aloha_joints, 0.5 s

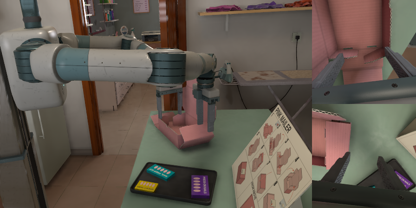R joints 89 36 -98 89 89 -81 46, 666 -222 147, 0 0 -100, 12 -99 0, 70. L joints 85 26 -102 93 85 -76 -12, 618 107 83, -1 0 -100, -98 -18 1, 105. Torso joints 795. Base. Camera 228 -1166 610, 23 92 -33, 96 -26 -6
[1.475, 0.456, -1.772, 1.625, 1.477, -1.334, -0.205, 0.82, 1.554, 0.630, -1.716, 1.546, 1.561, -1.412, 0.799, 0.54, 0.795, 0.000, 0.000, 0.000]

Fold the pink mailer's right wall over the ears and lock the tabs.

[1.464, 0.456, -1.780, 1.620, 1.463, -1.322, -0.204, 0.82, 1.497, 0.563, -1.726, 1.530, 1.516, -1.371, 0.859, 0.54, 0.795, 0.000, 0.000, 0.000]
